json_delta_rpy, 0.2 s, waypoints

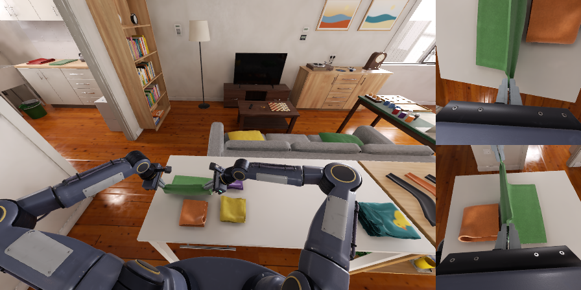R 451 81 972, 9 67 -74, 100 -3 9, 3. L 448 302 975, 21 -9 -97, -98 -2 -21, 3. Base. Camera 57 6 1595, 75 4 -66, 5 -100 0

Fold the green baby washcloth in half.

{"right": {"position": {"x": 2.1, "y": -0.9, "z": -0.2}, "rotation": {"roll": 0.2, "pitch": 0.0, "yaw": 0.1}}, "left": {"position": {"x": 2.8, "y": 0.6, "z": -0.2}, "rotation": {"roll": 0.3, "pitch": 1.0, "yaw": 0.0}, "grip": 0.00}, "base": {"forward": -0.2, "left": 0.3, "turn_left": 0.0}}
